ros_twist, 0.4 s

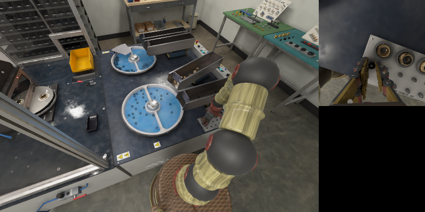R 362 -339 18, -1 1 -100, 39 -92 -1, 16. Base. Camera 45 162 903, 55 -19 -81, -33 -94 0

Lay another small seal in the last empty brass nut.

twist: {linear: {x: 0.096, y: -0.029, z: 0.022}, angular: {x: -0.01, y: -0.01, z: 0.00}}
gripper: {position: 0.009}
cmd_vel: {linear: {x: 0.000, y: 0.000}, angular: {z: 0.000}}
